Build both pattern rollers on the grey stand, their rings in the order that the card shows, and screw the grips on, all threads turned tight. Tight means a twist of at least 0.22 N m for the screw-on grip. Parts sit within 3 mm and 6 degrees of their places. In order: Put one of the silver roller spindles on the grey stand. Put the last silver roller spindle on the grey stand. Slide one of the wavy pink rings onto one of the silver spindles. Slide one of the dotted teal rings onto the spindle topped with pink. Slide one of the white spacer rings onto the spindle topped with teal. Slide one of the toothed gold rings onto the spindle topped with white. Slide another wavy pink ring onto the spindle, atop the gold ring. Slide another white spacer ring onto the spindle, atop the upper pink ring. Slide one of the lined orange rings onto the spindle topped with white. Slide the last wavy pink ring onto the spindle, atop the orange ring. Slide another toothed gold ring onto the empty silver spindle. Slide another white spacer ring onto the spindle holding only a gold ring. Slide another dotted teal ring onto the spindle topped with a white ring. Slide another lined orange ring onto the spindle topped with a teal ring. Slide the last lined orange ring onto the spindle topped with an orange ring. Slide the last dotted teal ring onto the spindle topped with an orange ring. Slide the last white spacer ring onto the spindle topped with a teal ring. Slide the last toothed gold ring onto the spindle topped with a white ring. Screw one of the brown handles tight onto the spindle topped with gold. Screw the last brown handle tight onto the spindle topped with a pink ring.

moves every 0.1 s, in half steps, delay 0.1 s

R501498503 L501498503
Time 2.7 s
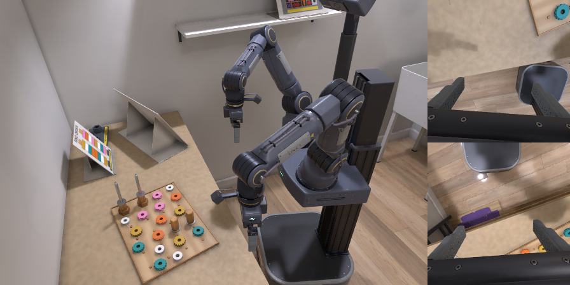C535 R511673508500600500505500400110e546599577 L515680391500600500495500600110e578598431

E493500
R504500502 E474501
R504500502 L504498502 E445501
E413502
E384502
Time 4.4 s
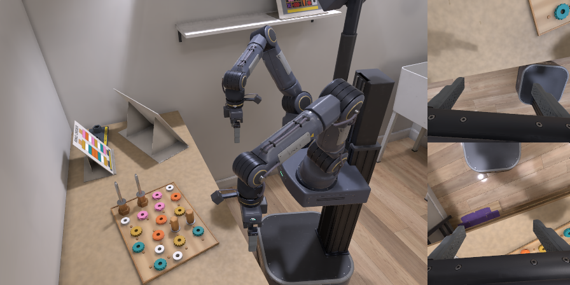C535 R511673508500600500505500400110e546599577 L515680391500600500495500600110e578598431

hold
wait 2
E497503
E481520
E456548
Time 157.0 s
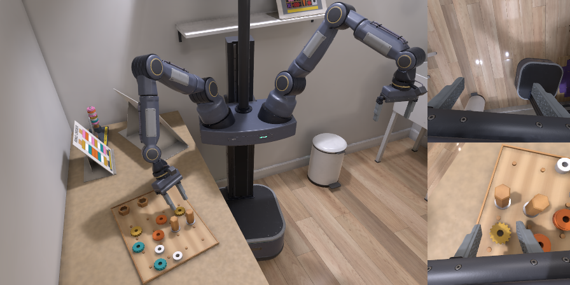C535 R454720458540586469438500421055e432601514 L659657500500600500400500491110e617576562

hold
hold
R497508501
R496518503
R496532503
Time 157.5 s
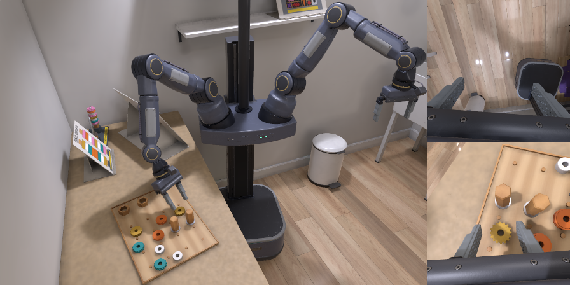C535 R454720458540586469438500421055e432601514 L659657500500600500400500491110e617576562

R497540501
R497534501
R499522502500502500460
R501512503499500502460
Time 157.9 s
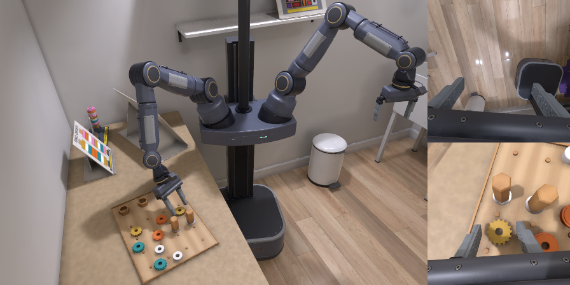C535 R453728458540586469438500421055e429607512 L659657500500600500400500491110e617576562

R501506503499500502460
R501502503500500500500
R499498502500500500460
R499498502500500500490
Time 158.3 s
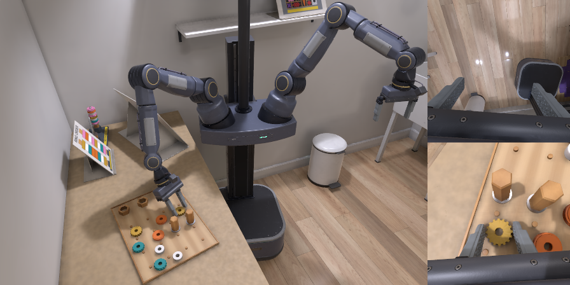C535 R453730458539587469438500421043e429608511 L659657500500600500400500491110e617576562

R499498502500500500490
R499500502500500500490
hold
hold
R501498503
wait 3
R500486500
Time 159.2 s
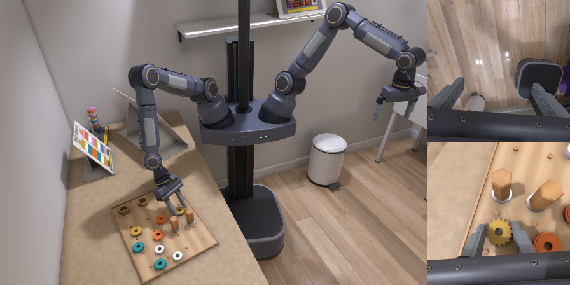C535 R453729458539587469438500421042e429608511 L659657500500600500400500491110e617576562

R496472503500502500500
R485460510500510500500
R467454519500518500500
R441452534500528500500
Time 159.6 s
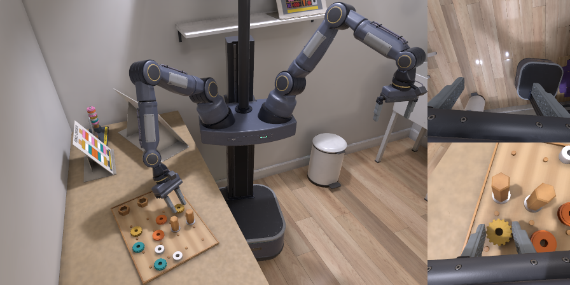C535 R452725459538587468436500423042e430604513 L659657500500600500400500491110e617576562

R419456545501534498500
R408460553501538498500
R406460554500538500500
R407462555500538500500
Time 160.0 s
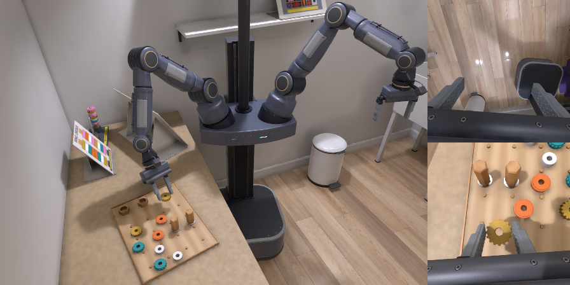C535 R437716467530587460420501440042e427595526 L659657500500600500400500491110e617576562

R406462557500538500500
R407462559500538500500
R412464559500536500500
R411462561500538500500
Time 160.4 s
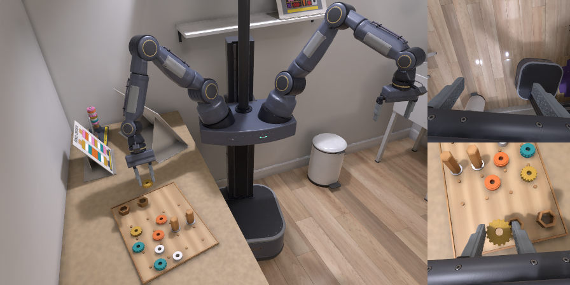C535 R417708479518587454407501464042e427588537 L659657500500600500400500491110e617576562

R411462564500538500500
R411460566499538502500
R414462567499536502500
R415462570500536500500
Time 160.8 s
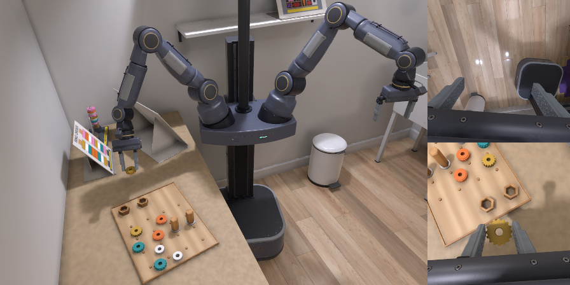C535 R399700492505586450400500491042e430583546 L659657500500600500400500491110e617576562

R419462570500536500500
R427464568500534500500
R438470560502530501500
R443474556502528501500
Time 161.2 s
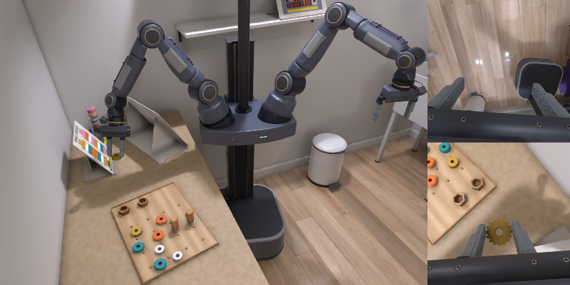C535 R382692506492586450401500517042e432580551 L659657500500600500400500491110e617576562

R447476558500526500500
R439474567500530500500
R430470580500536500500
R429472587500538500500
